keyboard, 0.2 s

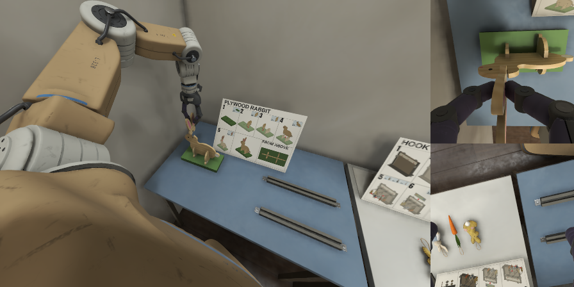R 538 286 -47, 0 100 0, -76 0 64, 126, tips 0 -74 146, 0 74 147. L -107 408 545, -3 100 1, 92 3 -40, 1, tips 0 8 145, 0 -10 146. Base. Head 40 46. Camera 656, 0 72 69, 100 0 0

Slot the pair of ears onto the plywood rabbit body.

L> d1 s1 x1
